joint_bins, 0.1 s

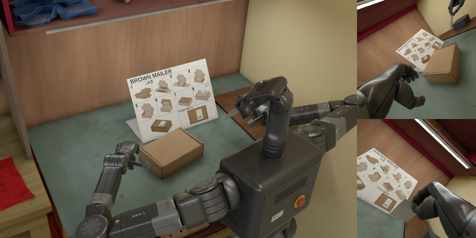R joints 74 88 -95 135 -17 -55 102, 461 -347 1049, 70 -7 -71, 70 -8 71, 0, tips 15 41 123, 23 51 125, 6 53 124, -10 43 56, -22 42 51. L joints 56 65 -63 112 79 -29 -4, 492 178 992, 29 -30 -91, -63 65 -42, 52, tips 15 -13 124, 21 -80 125, 4 -80 125, -12 -81 122, -28 -83 109. Torso joints 327. Base. Camera -569 805 2097, 63 -50 -59, -61 -80 3

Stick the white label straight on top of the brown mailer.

127 111 130 128 132 114 122 0 128 128 128 128 128 128 128 128 128 128 128 128 128 128 128 128 128 128 128 128 128 128 137 128 128 128 128 128 128 128 128 128 128 128 128 128 128 128 128 128 128 128
